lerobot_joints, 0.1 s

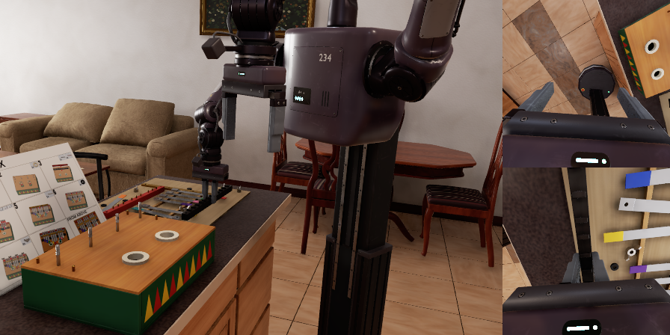R joints 73 121 -125 127 -42 -20 53, 131 -434 76, 0 0 -100, 52 -85 0, 19. L joints 143 31 -131 103 -72 40 152, 476 186 411, 0 0 -100, 0 -100 0, 110. Torso joints 920. Base. Camera 961 778 548, -62 -75 -24, -78 63 5
{"right_j1.pos": 72.8, "right_j2.pos": 121.5, "right_j3.pos": -125.4, "right_j4.pos": 127.3, "right_j5.pos": -42.1, "right_j6.pos": -19.7, "right_j7.pos": 52.7, "right_grip.pos": 18, "left_j1.pos": 142.9, "left_j2.pos": 31.5, "left_j3.pos": -131.3, "left_j4.pos": 103.1, "left_j5.pos": -71.9, "left_j6.pos": 40.0, "left_j7.pos": 151.7, "left_grip.pos": 100, "t1.pos": 920.1, "forward.pos": 0.0, "left.pos": 0.0, "turn_left.pos": 0.0}

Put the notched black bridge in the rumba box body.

{"right_j1.pos": 74.1, "right_j2.pos": 118.4, "right_j3.pos": -116.4, "right_j4.pos": 132.2, "right_j5.pos": -53.1, "right_j6.pos": -19.6, "right_j7.pos": 63.6, "right_grip.pos": 0, "left_j1.pos": 142.7, "left_j2.pos": 31.3, "left_j3.pos": -131.3, "left_j4.pos": 103.0, "left_j5.pos": -71.8, "left_j6.pos": 40.0, "left_j7.pos": 151.8, "left_grip.pos": 100, "t1.pos": 920.3, "forward.pos": -0.1, "left.pos": -0.1, "turn_left.pos": 0.0}
